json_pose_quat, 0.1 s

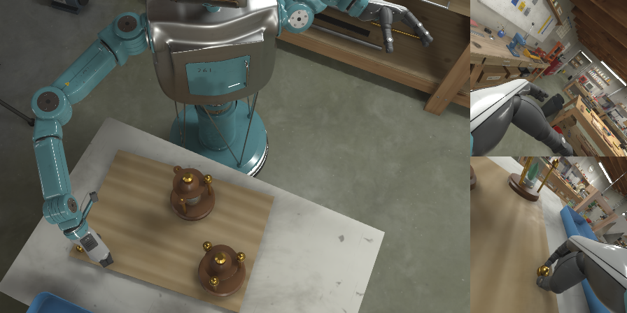R 637 -407 28, 0 0 -100, 88 47 0, 12, tips 15 28 124, 15 67 125, 6 44 74. L 382 423 499, 96 22 -15, 25 -94 23, 96, tips 15 12 123, 21 -106 124, 4 -106 125. Camera 1025 -99 1437, -41 7 -91, 16 99 0
{"right": {"position": [0.637, -0.407, 0.028], "rotation": [0.002, -0.514, -0.857, 0.000], "gripper": 0.012, "thumb": [0.015, 0.028, 0.124], "index": [0.015, 0.067, 0.125], "middle": [0.006, 0.044, 0.074]}, "left": {"position": [0.382, 0.423, 0.499], "rotation": [0.003, 0.739, 0.171, 0.652], "gripper": 0.096, "thumb": [0.015, 0.012, 0.123], "index": [0.021, -0.106, 0.124], "middle": [0.004, -0.106, 0.125]}}

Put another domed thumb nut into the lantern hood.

{"right": {"position": [0.637, -0.407, 0.040], "gripper": 0.011, "thumb": [0.015, 0.029, 0.124], "index": [0.015, 0.064, 0.125]}}
